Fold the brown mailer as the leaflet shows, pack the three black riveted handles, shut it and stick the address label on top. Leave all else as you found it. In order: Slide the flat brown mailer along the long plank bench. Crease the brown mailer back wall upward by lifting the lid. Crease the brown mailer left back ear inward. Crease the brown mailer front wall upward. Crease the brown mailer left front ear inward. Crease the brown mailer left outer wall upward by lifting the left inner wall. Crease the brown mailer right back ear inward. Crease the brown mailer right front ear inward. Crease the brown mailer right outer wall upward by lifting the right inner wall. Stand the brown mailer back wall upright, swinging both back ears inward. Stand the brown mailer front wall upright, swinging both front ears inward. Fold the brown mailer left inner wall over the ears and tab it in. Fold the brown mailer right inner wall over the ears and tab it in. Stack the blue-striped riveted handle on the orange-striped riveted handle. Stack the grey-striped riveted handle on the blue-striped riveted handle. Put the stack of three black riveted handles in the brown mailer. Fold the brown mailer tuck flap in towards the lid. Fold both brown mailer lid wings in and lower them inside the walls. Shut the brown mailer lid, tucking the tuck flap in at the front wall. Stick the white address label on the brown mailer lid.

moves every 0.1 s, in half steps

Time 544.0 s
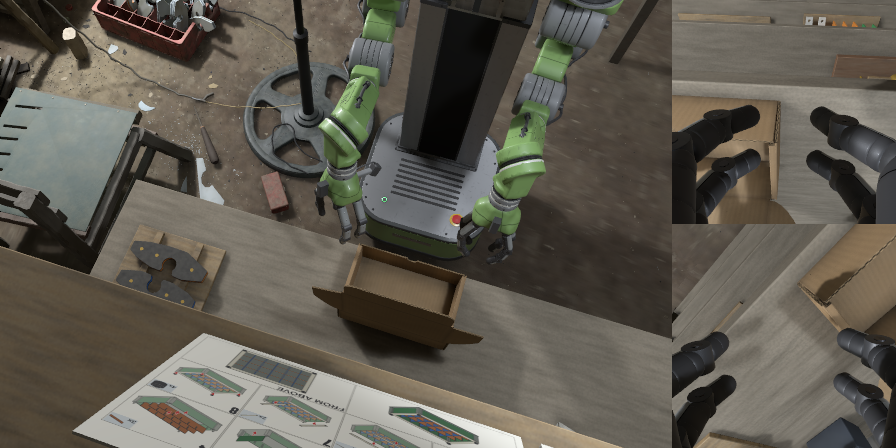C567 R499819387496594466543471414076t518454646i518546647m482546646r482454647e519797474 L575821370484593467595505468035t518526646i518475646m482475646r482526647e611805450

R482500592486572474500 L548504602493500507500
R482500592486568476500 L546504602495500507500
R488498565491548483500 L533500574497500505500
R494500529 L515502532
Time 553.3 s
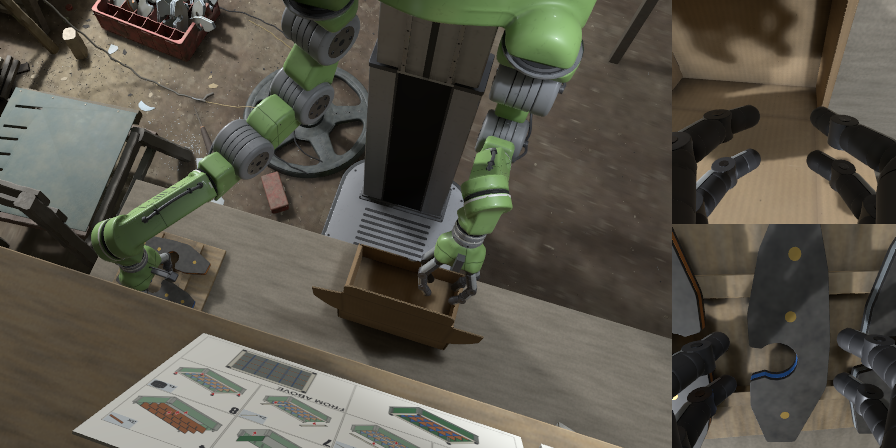C567 R394839355498600494469494405076t518454646i518546647m482546646r482454647e450787412 L550807342479590462594508467035t518526646i518475646m482475646r482526647e586797423

hold
R502502502
hold
hold
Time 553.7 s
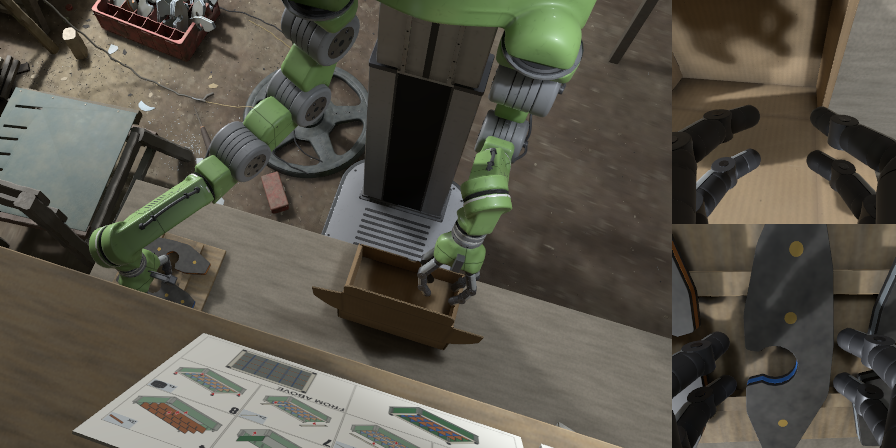C567 R394841355499600496470496405076t518454646i518546647m482546646r482454647e449787411 L550807342479590462594508467035t518526646i518475646m482475646r482526647e587797423

hold
hold
hold
R500498502
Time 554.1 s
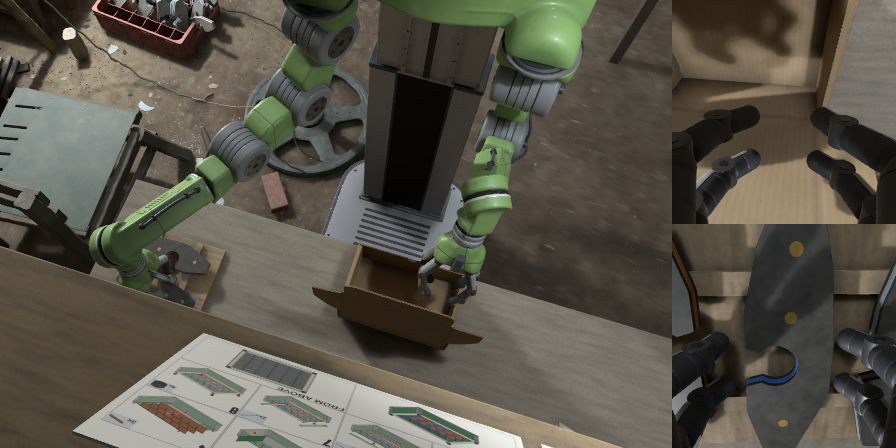C567 R394841355499600496470496405076t518454646i518546647m482546646r482454647e449787411 L550807342479590462594508467035t518526646i518475646m482475646r482526647e586797423

R500498502
hold
hold
Rt500506500i500494500m500494500r500505500
Rt500511500i500489500m500489500r500511500
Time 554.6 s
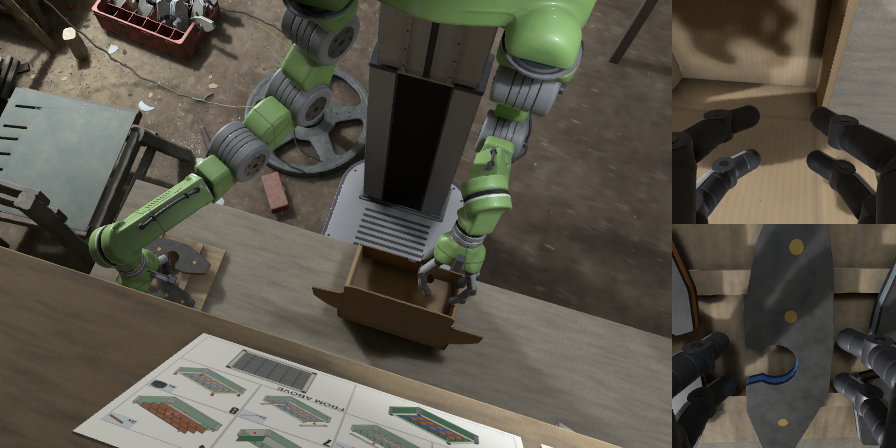C567 R394841355499600496469496405074t518455647i518545647m482545646r482455647e449787411 L550807342479590462594508467035t518526646i518475646m482475646r482526647e586797423

Rt500512500i500488500m500488500r500512500
Rt500512500i500493500m500488500r500512500
Rt500501500i500498500m500498500r500502500
Rt500506499i500488498m500489498r500512498
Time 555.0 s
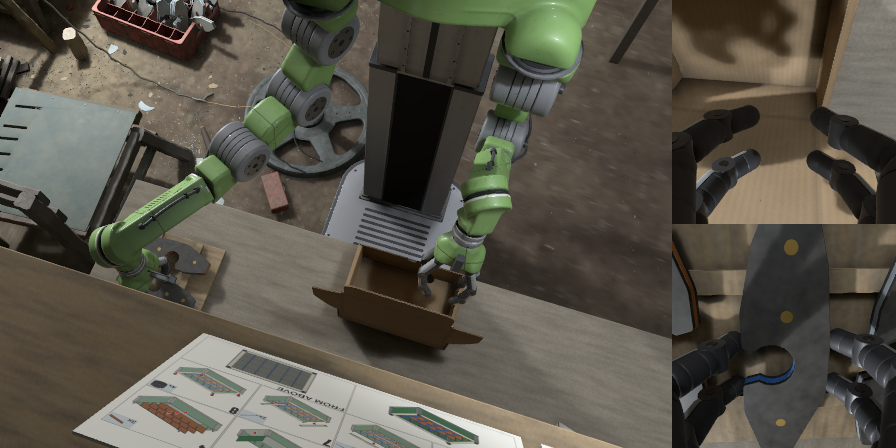C567 R394841355499600496469496405057t518465647i518538647m482538647r482462647e449787411 L550807342479590462594508467035t518526646i518475646m482475646r482526647e586797423

Rt500512497i500477495m500478495r500522495
Rt500516496i500473493m500473493r500527493
Rt500516496
Ri500475494m500475494
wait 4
R503496504
hold
R502496502
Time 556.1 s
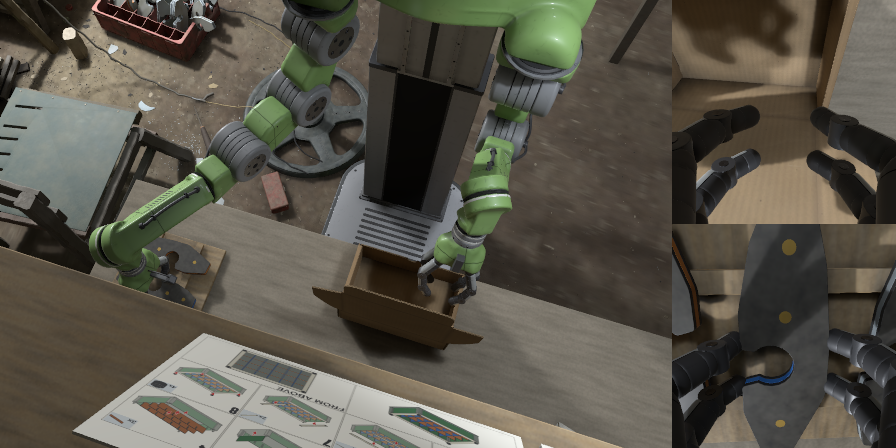C567 R394841355499600496469496405055t518466646i518536646m482536646r482463647e449787411 L550807342479590462594508467035t518526646i518475646m482475646r482526647e586797423

hold
hold
R503466504
R506442511
R517448544
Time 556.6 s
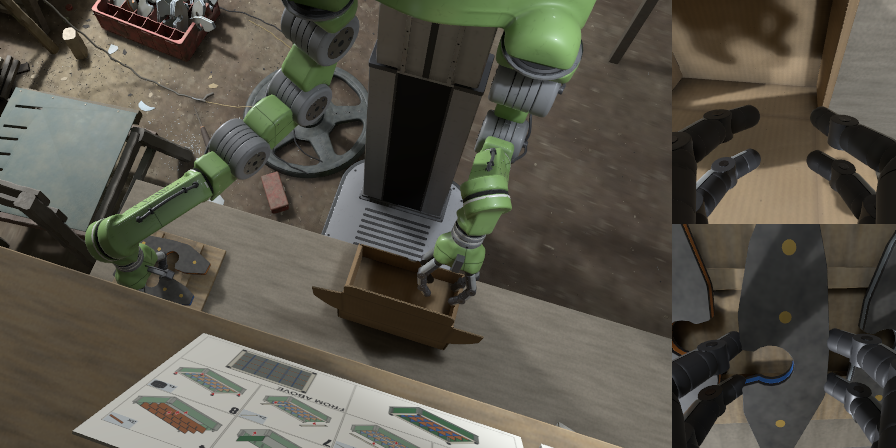C567 R394834357499600496470496405055t518466646i518536646m482536646r482463647e449785412 L550807342479590462594508467035t518526646i518475646m482475646r482526647e586797423

R529474579500498500500
R533494594500496500500
R530504590
R522520559502498498500
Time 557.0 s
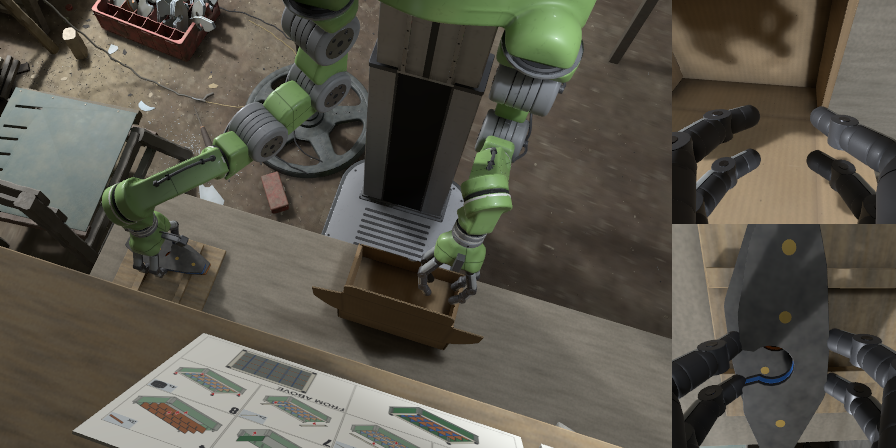C567 R400833375498600495471495404055t518466646i518536646m482536646r482463647e458790424 L550807343479590462594508467035t518526646i518475646m482475646r482526647e586797423

R510530525
R503524506
hold
R502498502
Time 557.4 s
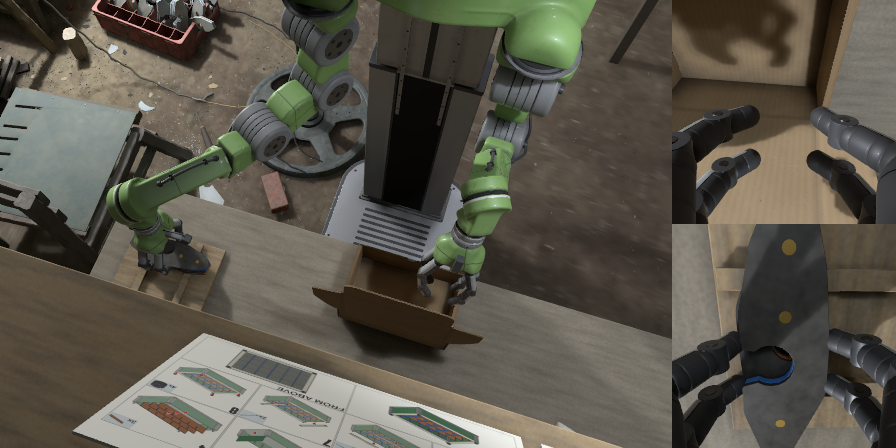C567 R401837376499600496472496404055t518466646i518536646m482536646r482463647e459792426 L550807342479590462594508467035t518526646i518475646m482475646r482526647e586797423

hold
hold
hold
Rt500508499i500487498m500487498r500513498
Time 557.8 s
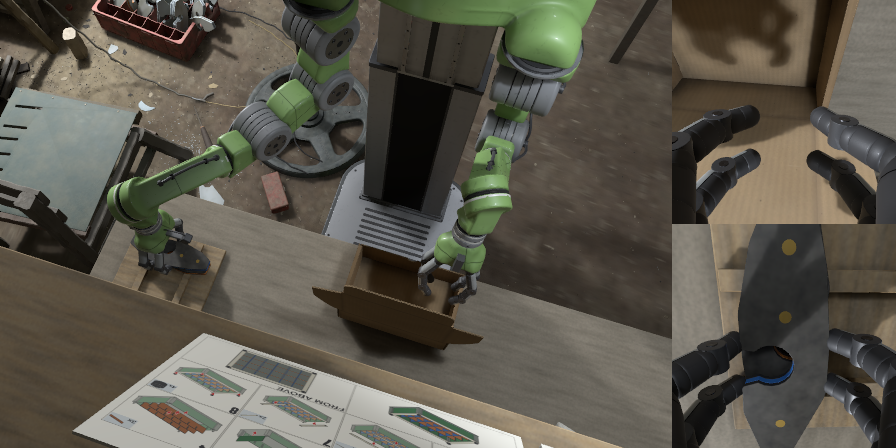C567 R401837376499600496472496404055t518466646i518536646m482536646r482463647e459792426 L550807343479590462594508467035t518526646i518475646m482475646r482526647e586797423

Rt500501500i500499500m500499500r500501500
Rt500499500i500501500m500501500r500499500
R502498502t500499500i500502500m500502500r500499500
Rt500498500i500502500m500502500r500498500
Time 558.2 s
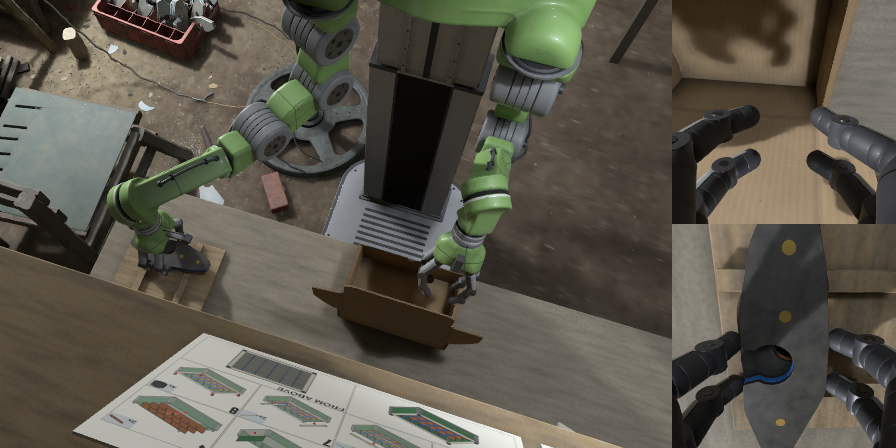C567 R401837376499600496472496404060t518463647i518539647m482539646r482461647e459792426 L550807342479590462594508467035t518526646i518475646m482475646r482526647e586797423

Rt500497500i500502500m500502500r500498500
Rt500491500i500508500m500508500r500492500
Ri500507500m500507500r500494500
Ri500505500
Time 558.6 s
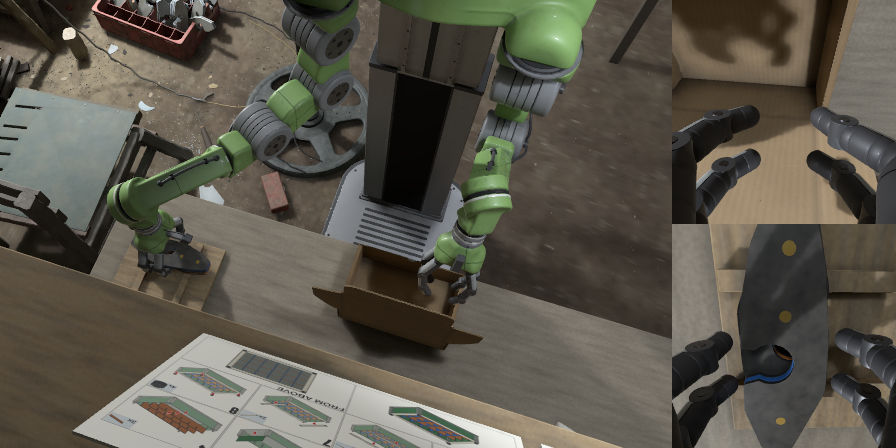C567 R401837376499600496472496404074t518455647i518545647m482545646r482455647e459792426 L550807342479590462594508467035t518526646i518475646m482475646r482526647e586797423

Rm500502500
hold
hold
R502482502
R502452502
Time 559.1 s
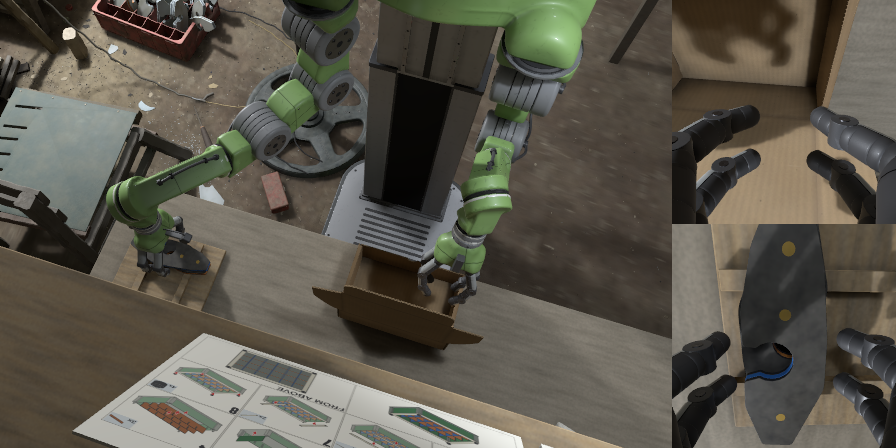C567 R401835376499600496472496404075t518454647i518546647m482546646r482455647e459792426 L550807342479590462594508467035t518526646i518475646m482475646r482526647e586797423

R496438485e485468484
R485446454498500500500e470464464
R476464423496502501500e461466445 Le500498498
R470478401494502503500
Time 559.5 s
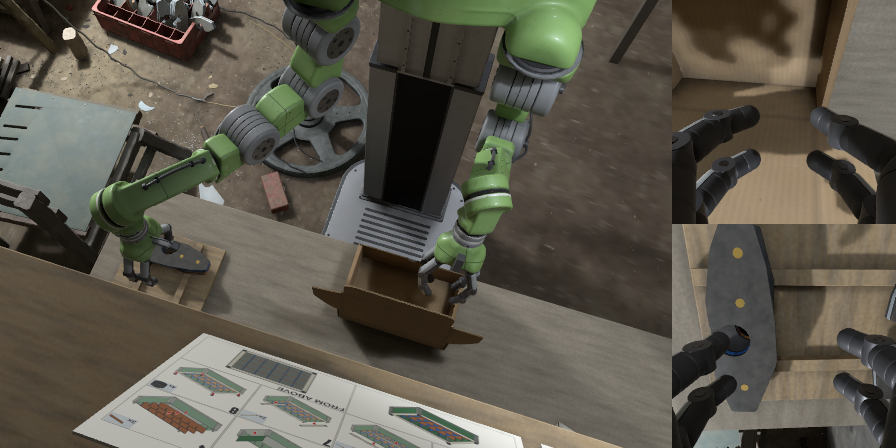C567 R397826365499600495471495405075t518454647i518546647m482546646r482455647e454784419 L550807342479590462594508467035t518526646i518475646m482475646r482526647e586797423

R467488396494502503500
R467490394494502503500
R467490394494502503500
R467490394492502503500
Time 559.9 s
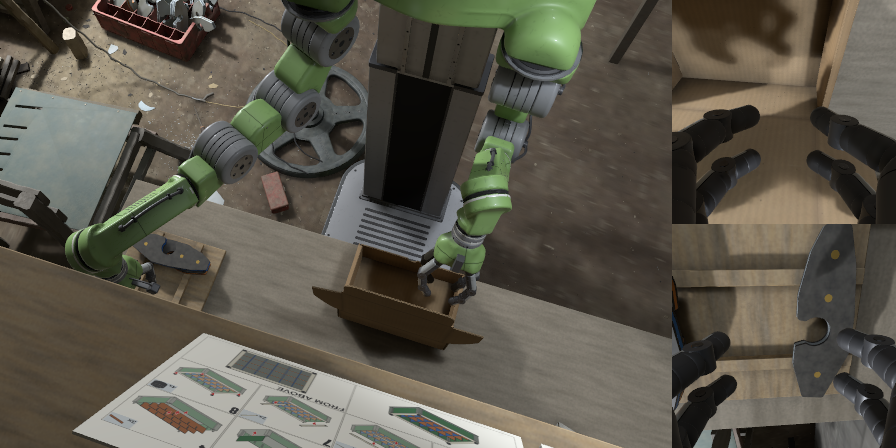C567 R389824342499600492469492405075t518454647i518546647m482546646r482455647e444774404 L550807342479590462594508467035t518526646i518475646m482475646r482526647e587797423

R475490417
R488494459
hold
R503500504496500503500
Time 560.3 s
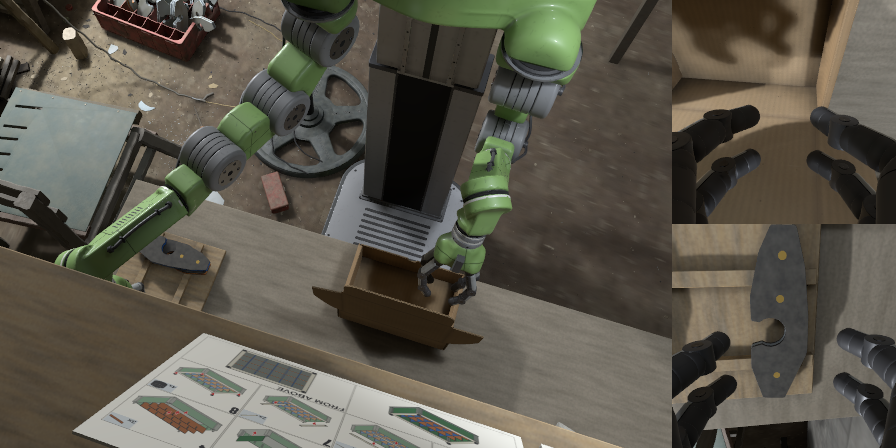C567 R387823334498600490469490405075t518454647i518546647m482546646r482455647e440766397 L550807342479590462594508467035t518526646i518475646m482475646r482526647e587797423

hold
R502498502
R502514500
R502546502
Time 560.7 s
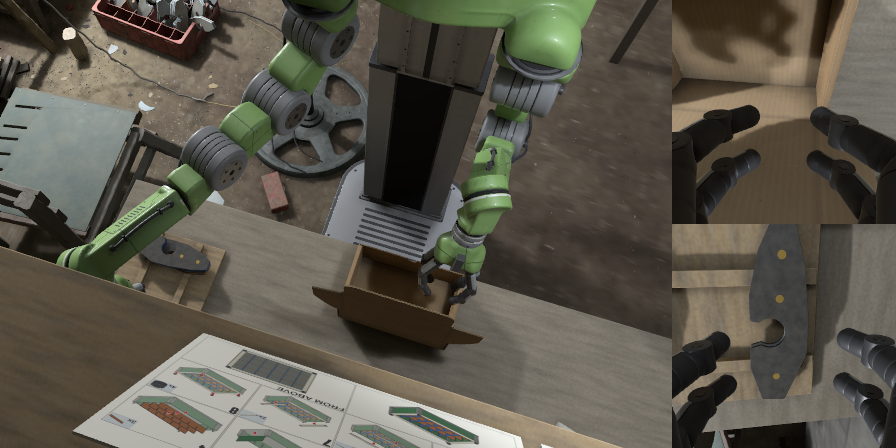C567 R387825334497599489469489405075t518454647i518546647m482546646r482455647e441768397 L550807342479590462594508467035t518526646i518475646m482475646r482526647e587797423

R503564504
R503560504
R500546502
R502540502
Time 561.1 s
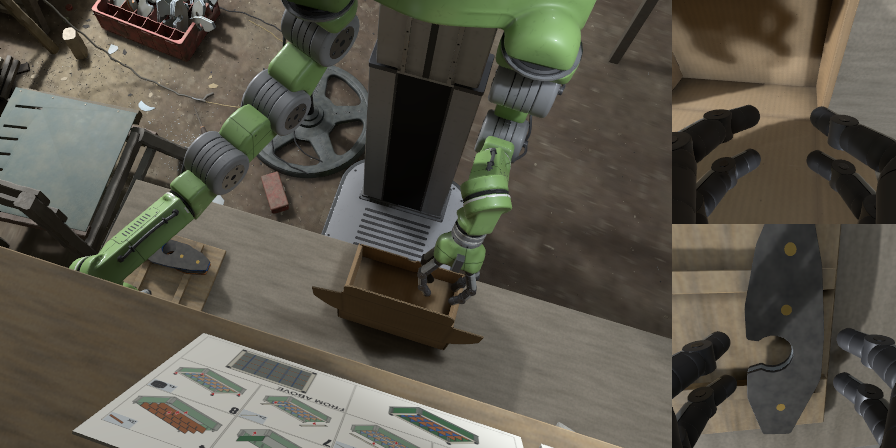C567 R386838334497599490469489405075t518454647i518546647m482546646r482455647e441772397 L550807342479590462594508467035t518526646i518475646m482475646r482526647e587797423

R502530502
hold
R502500502
hold
hold
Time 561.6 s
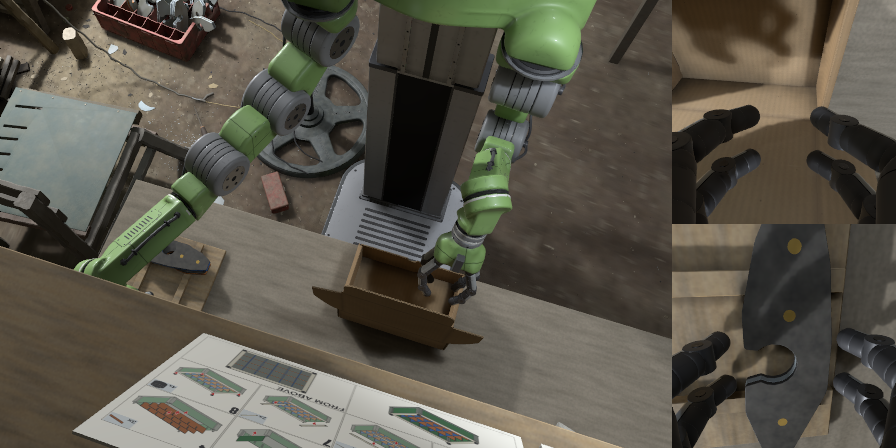C567 R387841334497599490469489405075t518454647i518546647m482546646r482455647e441774397 L550807342479590462594508467035t518526646i518475646m482475646r482526647e587797423

Rt500506500i500494500m500494500r500505500
Rt500511500i500489500m500489500r500511500
Rt500512500i500488500m500488500r500512500
Rt500512500i500488500m500488500r500512500
